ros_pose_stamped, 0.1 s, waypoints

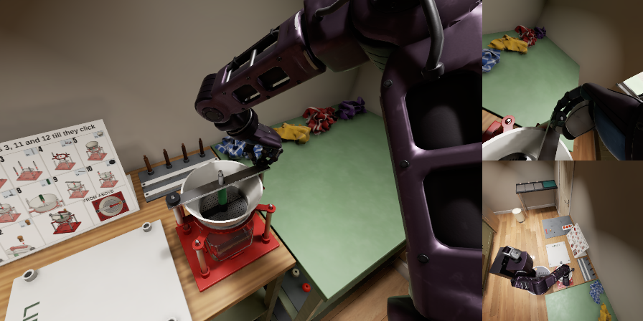R 501 -161 256, 0 -1 -100, 12 -99 1, 16, tips 16 25 104, 22 49 104, 4 57 106, -9 36 47, -18 35 43. Base. Head -14 41. Camera 136 -21 593, 73 -18 -66, -24 -97 0
pose: {position: {x: 0.5011, y: -0.1615, z: 0.2562}, orientation: {x: 0.998, y: 0.061, z: 0.002, w: 0.005}}
gripper: {position: 0.0160}
thumb: {thumb_x: 0.0158, thumb_y: 0.0247, thumb_z: 0.1040}
index: {index_x: 0.0220, index_y: 0.0494, index_z: 0.1043}
middle: {middle_x: 0.0037, middle_y: 0.0573, middle_z: 0.1057}
ring: {ring_x: -0.0086, ring_y: 0.0362, ring_z: 0.0470}
little: {little_x: -0.0184, little_y: 0.0355, little_z: 0.0428}
base: {forward: 0.0000, left: 0.0000, turn_left: 0.000}
head: {pan: -0.244, tilt: 0.715}

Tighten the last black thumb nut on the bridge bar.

pose: {position: {x: 0.4978, y: -0.1617, z: 0.2553}, orientation: {x: 0.928, y: 0.373, z: -0.001, w: -0.001}}
gripper: {position: 0.0323}
thumb: {thumb_x: 0.0137, thumb_y: 0.0165, thumb_z: 0.1038}
index: {index_x: 0.0218, index_y: 0.0616, index_z: 0.1049}
middle: {middle_x: 0.0046, middle_y: 0.0639, middle_z: 0.1057}
ring: {ring_x: -0.0086, ring_y: 0.0342, ring_z: 0.0495}
little: {little_x: -0.0182, little_y: 0.0345, little_z: 0.0439}
base: {forward: -0.0002, left: 0.0001, turn_left: 0.001}
head: {pan: -0.233, tilt: 0.713}
